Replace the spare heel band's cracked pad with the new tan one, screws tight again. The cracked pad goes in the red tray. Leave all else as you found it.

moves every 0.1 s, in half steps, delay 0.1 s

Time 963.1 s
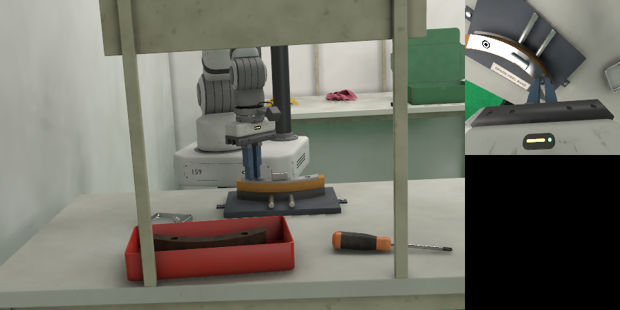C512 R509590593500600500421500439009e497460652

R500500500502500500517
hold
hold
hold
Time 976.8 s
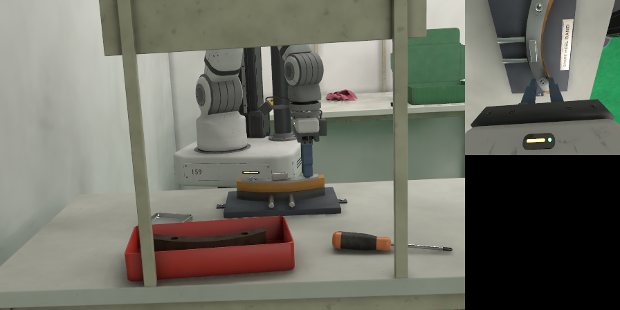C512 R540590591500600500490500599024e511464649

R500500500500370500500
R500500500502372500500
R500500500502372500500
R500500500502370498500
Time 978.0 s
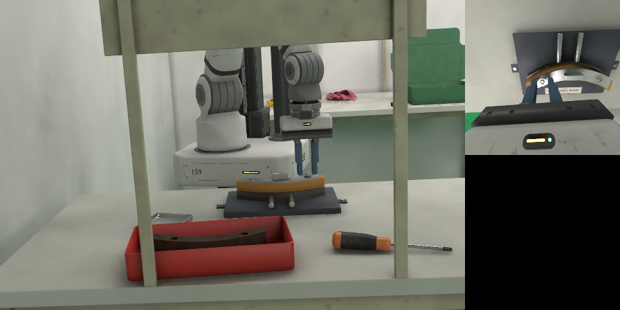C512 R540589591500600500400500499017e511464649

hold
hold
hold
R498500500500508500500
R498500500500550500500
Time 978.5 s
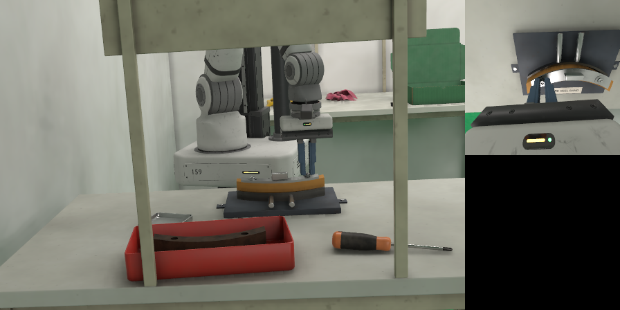C512 R540589591500600500400500499009e511464649

R500500500498596502500
R500500500498624502500
R500500500500628502500
R500500500500630500500
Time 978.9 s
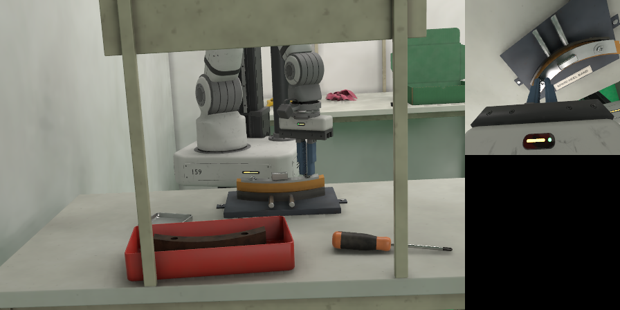C512 R540589591500600500420500560009e511464649

R502500500500630500500
R502500500498630500500
R502500500498630500500
R502500498498630500500
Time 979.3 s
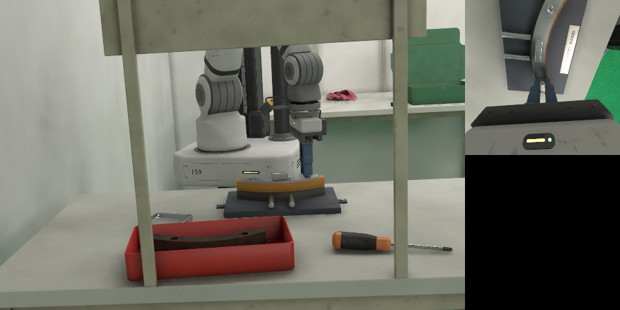C512 R540589592500600500497500600009e511464649

R502500498500630500500
R502500496500630500500
R502500496498628502500
R502500496498628502500
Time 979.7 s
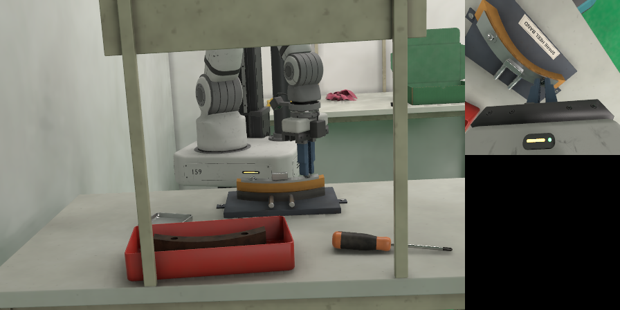C512 R540589592500600501576499564009e511464649

R502500496498630502500
R499500494498630500500
R499500494498630500500
R499500494498630502500
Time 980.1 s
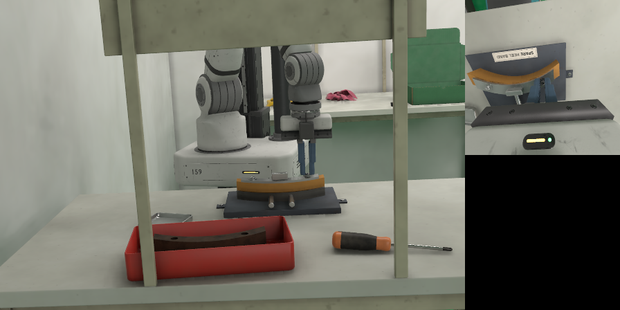C512 R540590592500600501598500481009e511464649

R497500494498630502500
R497500494498630502500
R498500496498630502500
R496500496498628504500
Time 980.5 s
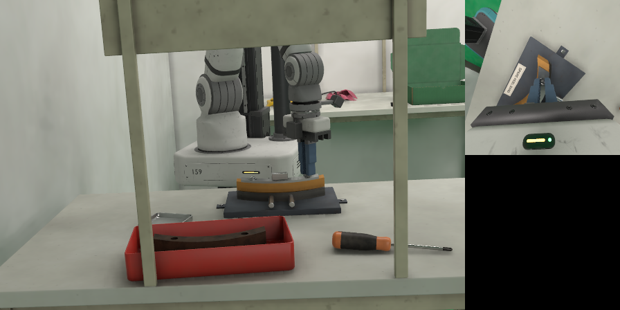C512 R541590592501600501546500411009e511464649

R496500496498628504500
R496500496498630502500
R496500498498622502500
R496500498498580502500
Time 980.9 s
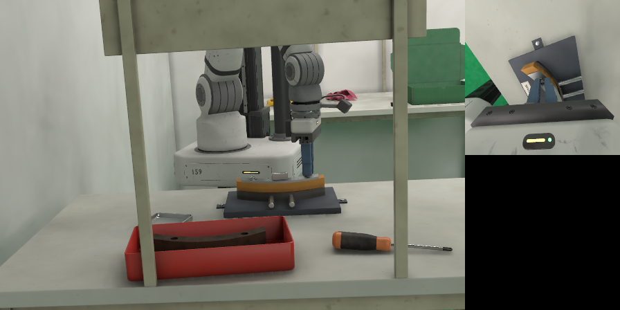C512 R541590591501600500460501408009e511464649

hold
hold
R496500500500500502500
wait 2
R496500500500498500515
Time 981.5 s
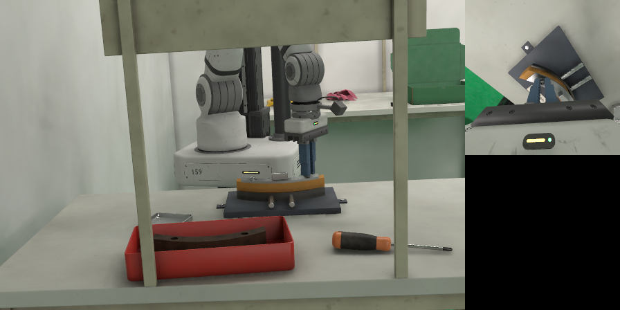C512 R540590591500600500439500421009e511464649

hold
hold
hold
R502500500500474500500
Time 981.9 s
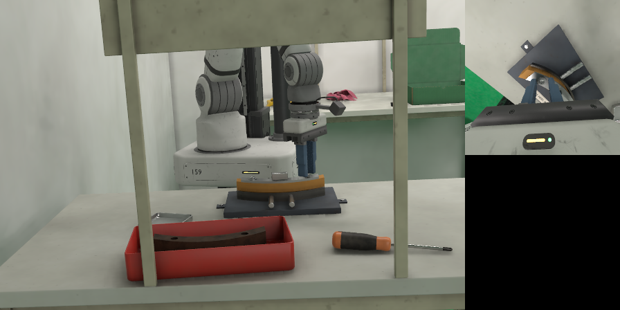C512 R540590591500600500439501421024e511464649

R500500500500426500500
R500500500500388500500
R500500500500372500500
R500498500500370500500
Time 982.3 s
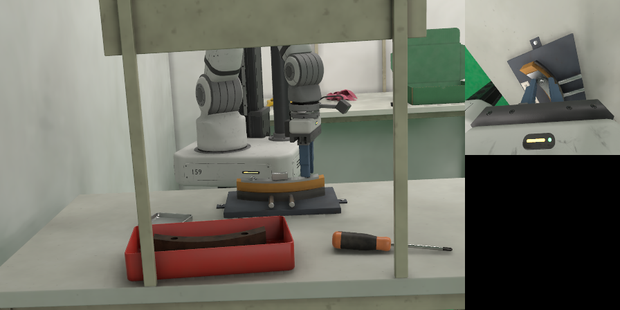C512 R540590591500600500477500403024e511464649

R500498500500370498500
R500500500502370498500
R500500500502372500500
R500500500500372500500
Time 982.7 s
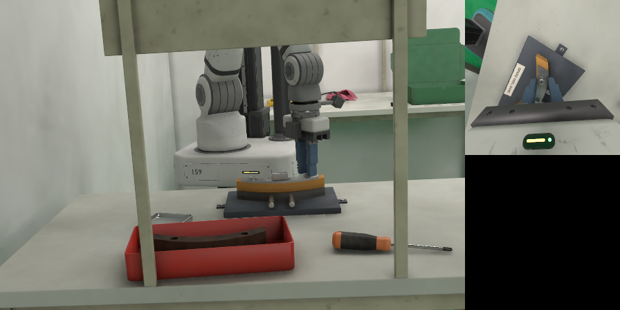C512 R540590591500600500562500422024e511464649

R500500500500370500500
R500500500500370500500
R500500500502370500500
R500500500502370498500
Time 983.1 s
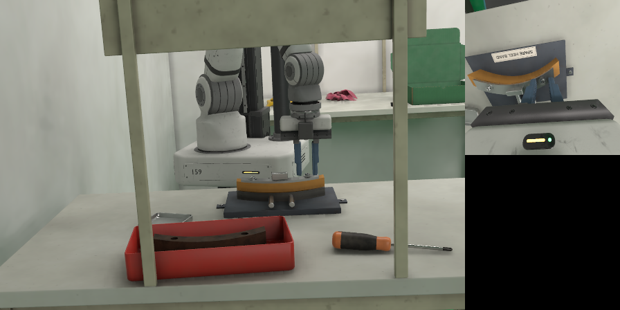C512 R540590591500600500600500499024e511464649

R500498500502370498500
R500500500500372500500
R500500500500372500500
R500500502500370500500
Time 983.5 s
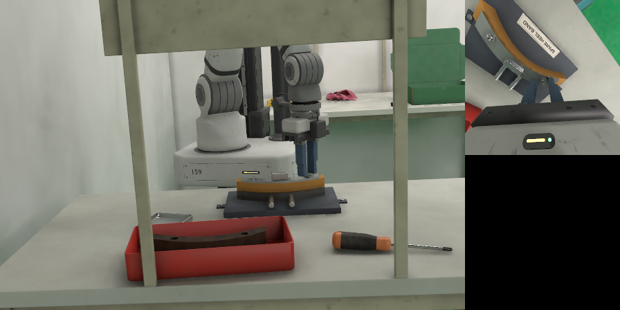C512 R540590591500600500563500578024e511464649

R500498500500370498500
R500500500500370498500
R500500500500370500500
R500500500500370500500
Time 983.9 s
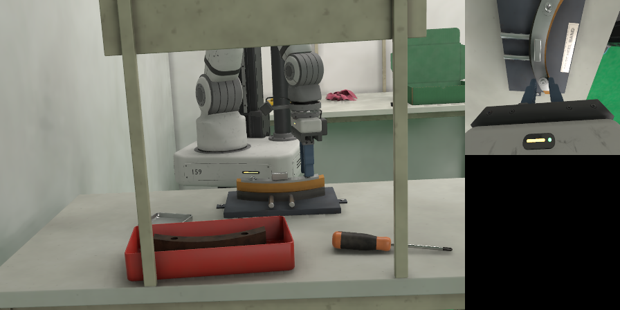C512 R540590591500600500479500598024e511464649

R500500500502372500500
R498500500502372500500
R500500500500370500500
R500498500500396498500
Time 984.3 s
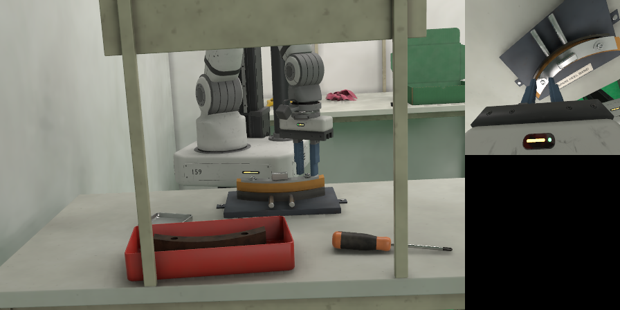C512 R540590591500600500411500545024e511464649

R500498500500444498500
hold
hold
hold
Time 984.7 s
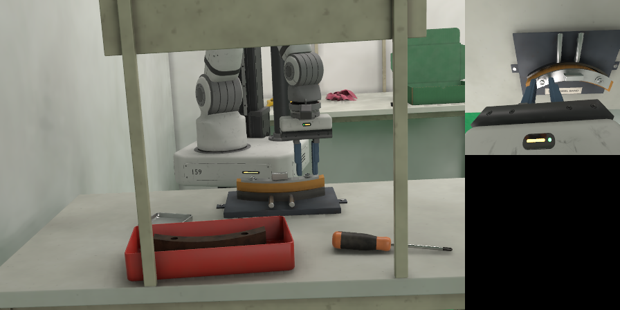C512 R540590591500600500400500499024e511464649

R500500500500500500476
hold
hold
hold
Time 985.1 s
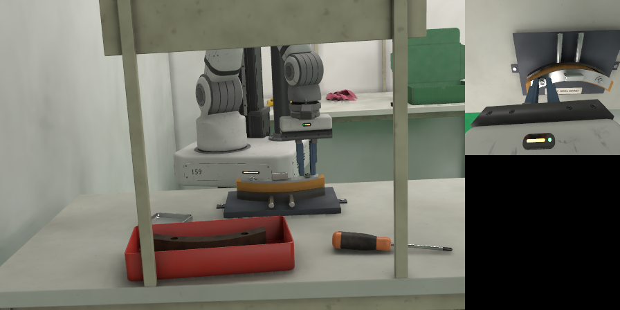C512 R540590591500600500400500499011e511464649

hold
hold
R500500502500528500500
R500500502500576502500
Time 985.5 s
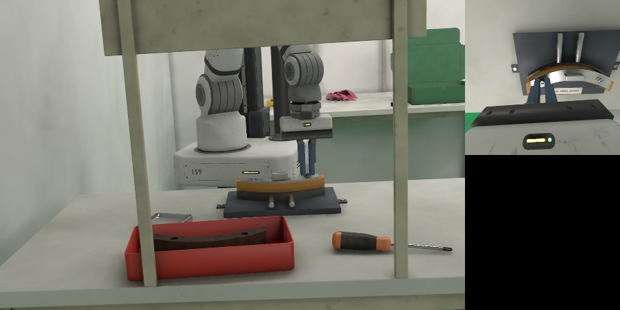C512 R540590591500600500400500500009e511464649

R500500502500612502500
R500500500500626502500
R500500500500630500500
R502500500500630500500
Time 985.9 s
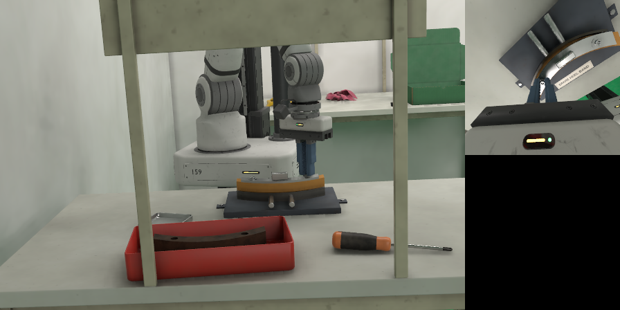C512 R540590591500600500427500568009e511464649

R502500500500630502500
R502500500500630502500
R502500498498630500500
R502500498498630500500
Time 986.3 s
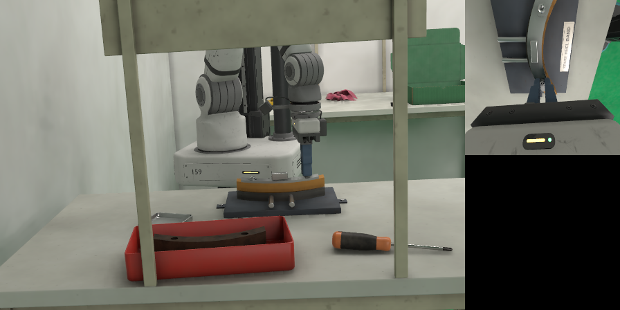C512 R540590592500600500508500600009e511464649

R502500496498630500500
R502500496498630500500
R502500496498630500500
R502500496498630500500
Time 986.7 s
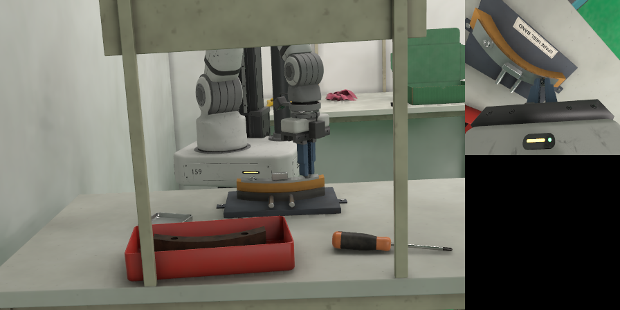C512 R540590592500600500583500556009e511464649

R499500494498630502500
R499500494498628502500
R499500494498628502500
R499500494498630502500
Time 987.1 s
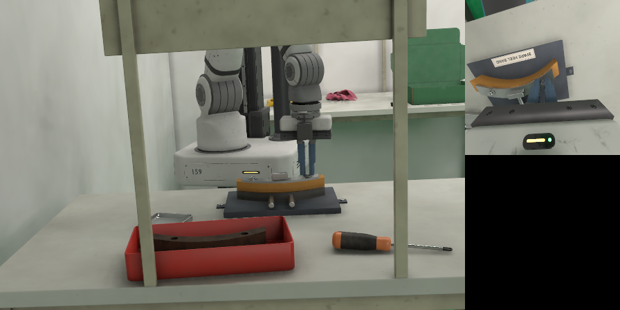C512 R540590592500600501595500470009e511464649

R497500494498630502500
R497500494498630502500
R498500496498630502500
R496500496498630502500
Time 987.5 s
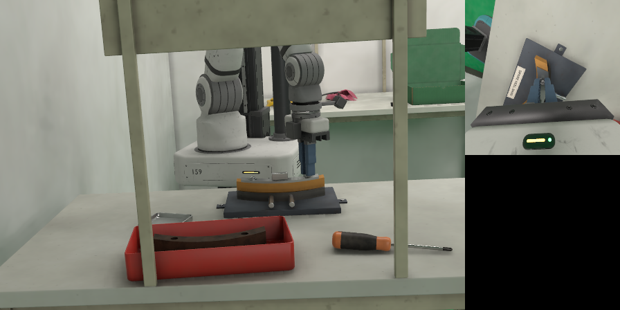C512 R541590592501600501536501407009e511464649

R496500496498628502500
R496500496498628502500
R496500498498602502500
R496500498500556502500
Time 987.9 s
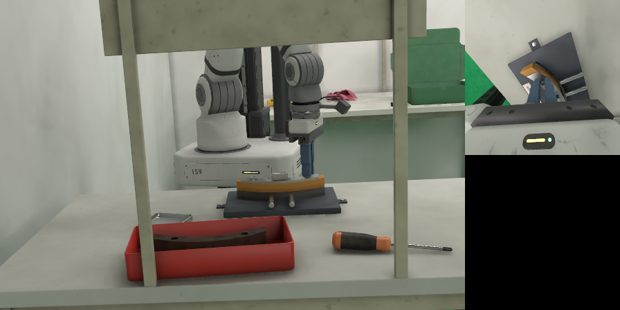C512 R541590591501600500451501413009e511464649

R496500498500518502500
hold
hold
R496500500500498502515
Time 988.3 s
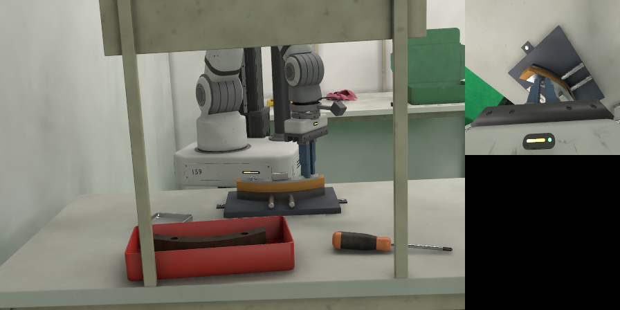C512 R540590591501600500438501421009e511464649

hold
hold
hold
R500500500500492500500
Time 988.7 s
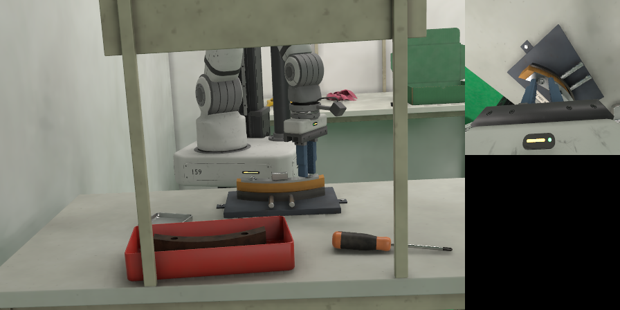C512 R540590591500600500439500421024e511464649

R500500500500450500500
R500500500500404498500
R500498500500376498500
R500498500500372498500
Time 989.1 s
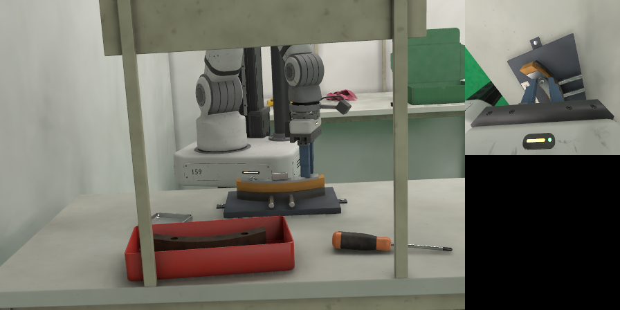C512 R540590591500600500477500403024e511464649

R500500500500370500500
R500500500500370500500
R500500500502370500500
R500498500502372500500
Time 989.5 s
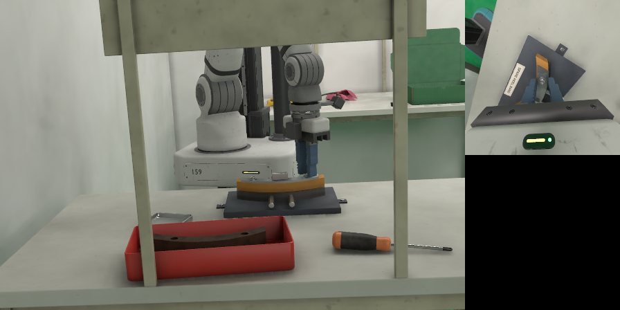C512 R540590591500600500562500422024e511464649

R500500500502372498500
R500500500500370498500
R500500500500370498500
R500500500500370500500
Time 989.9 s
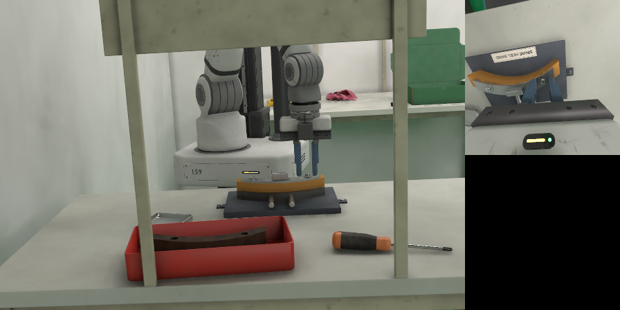C512 R540590591500600500600500499024e511464649

R500500500500370500500
R500500500500370500500
R500498500502372500500
R500498500502372500500
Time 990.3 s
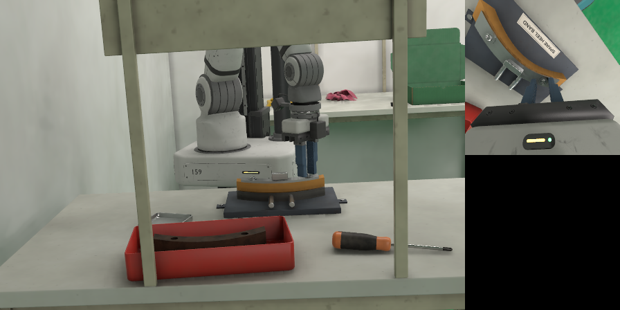C512 R540590591500600500563500578024e511464649

R500500500500370498500
R500500500500370498500
R500500500500370500500
R500500500500370500500
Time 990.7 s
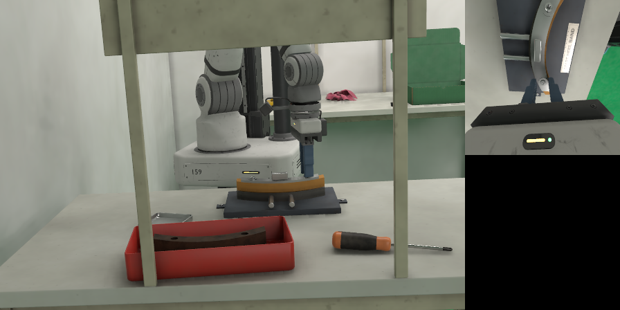C512 R540590591500600500479500598024e511464649

R500500500500370500500
R500500500500372498500
R500500500502372498500
R500500500502378500500
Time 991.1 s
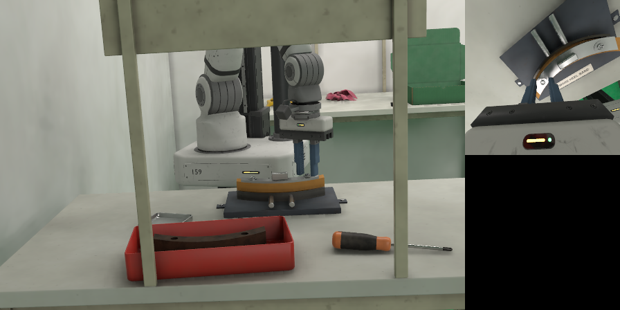C512 R540590591500600500411500545024e511464649

R500498500500420500500
R500500502500466500500
hold
R500500500
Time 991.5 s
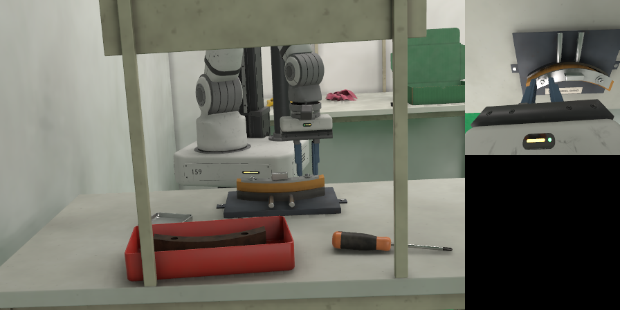C512 R540590591500600500400500499024e511464649

hold
R500498500500500500476
hold
R500500500
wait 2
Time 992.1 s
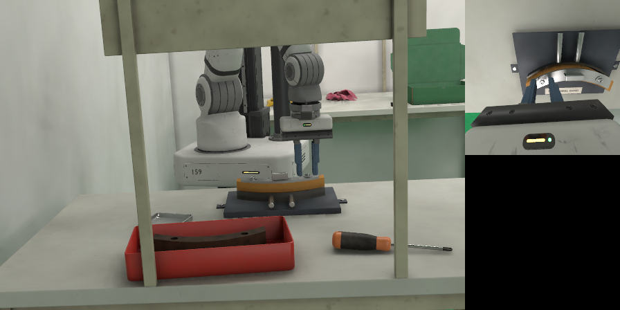C512 R540590591500600500400500499024e511464649

hold
hold
hold
R498500500500528500500
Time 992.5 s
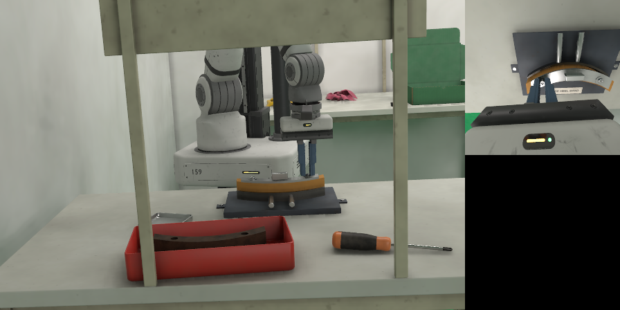C512 R540590591500600500400500499009e511464649

R498500500498574500500
R500500500498612500500
R500500500498628502500
R500500500500630502500
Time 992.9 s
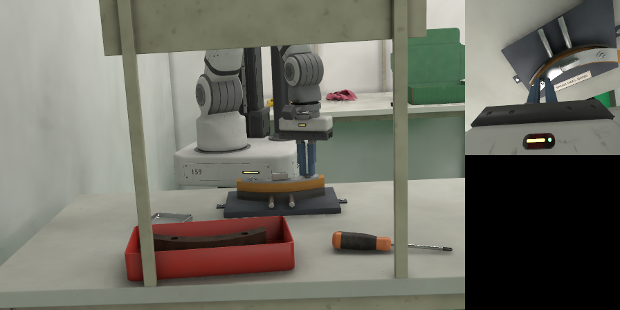C512 R540590591500600500414500551009e511464649

R500500500500630500500
R502500500500628500500
R502500500500630500500
R502500498498630502500
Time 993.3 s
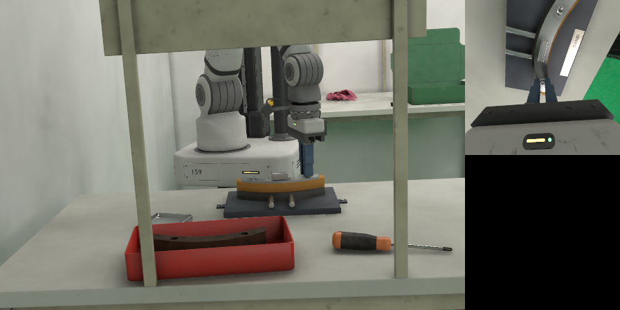C512 R540590591500600500486500599009e511464649

R502500498498630500500
R502500498498628500500
R502500496498630500500
R502500496498630500500
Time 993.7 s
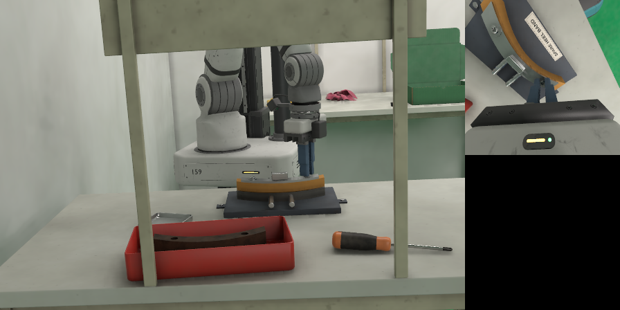C512 R540590592500600500568500573009e511464649

R502500496498630500500
R500500496498630500500
R500500496498630502500
R499500494498630502500
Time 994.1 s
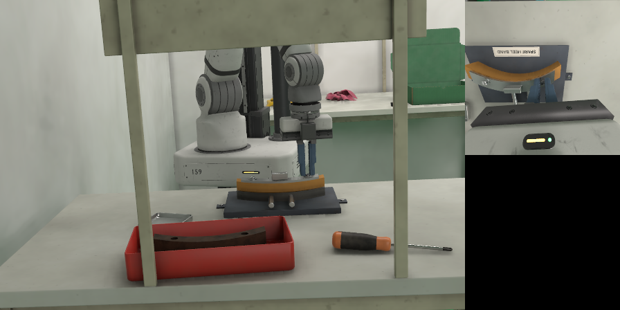C512 R540590592500600501600500492009e511464649

R498500496498628502500
R498500496498630502500
R498500496498630502500
R498500496498630502500
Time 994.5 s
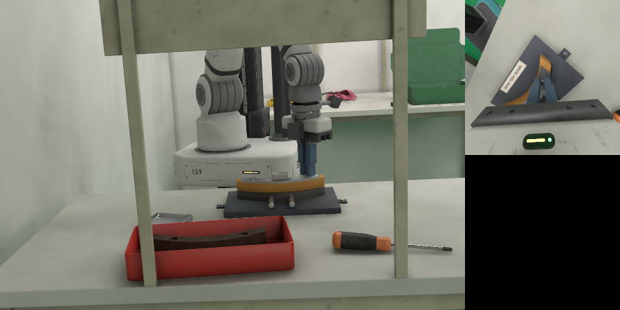C512 R540590592500600501556500417009e511464649

R496500496498628502500
R496500496498630502500
R496500498498630502500
R496500498498602502500
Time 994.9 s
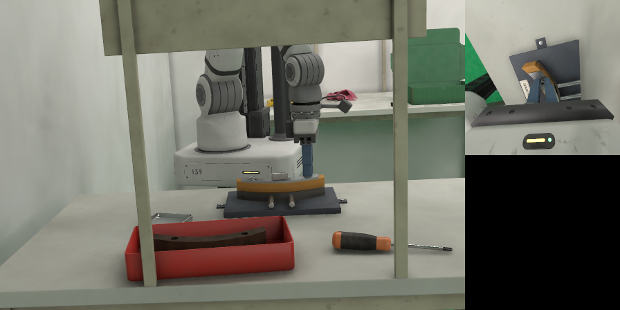C512 R540590591500600500470501405009e511464649

R496500498498554502500
hold
R496500500500502500500
hold
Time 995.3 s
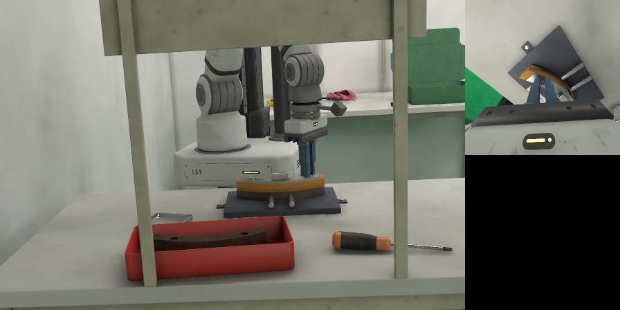C512 R540590591500600500439500421009e511464649

hold
R498500500500500502515
hold
hold
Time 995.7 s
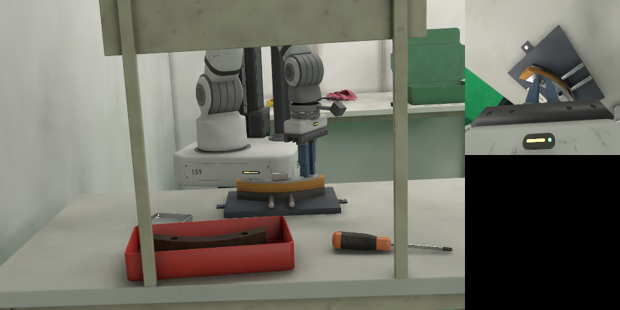C512 R540590591500600500438500421017e511464649

R500500500500498500500
R500498500500490500500
R498498500500450500500
R500500500500404500500
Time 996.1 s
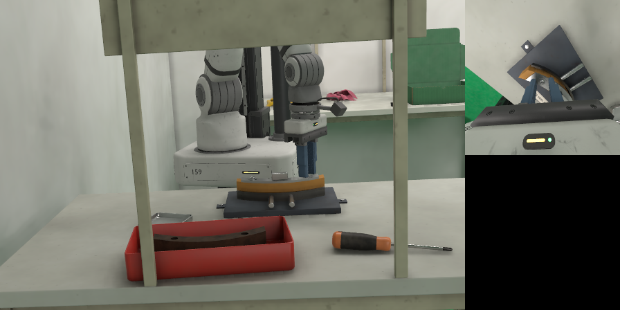C512 R540590591500600500442500418024e511464649

R500500500500376500500
R500500500500370500500
R500500500502370498500
R500500500502372498500
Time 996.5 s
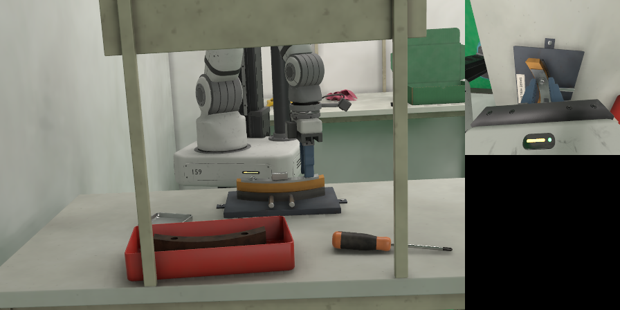C512 R540590591500600500522500402024e511464649

R500500500502372500500
R500500500500370500500
R500500500500370500500
R500500500500370498500
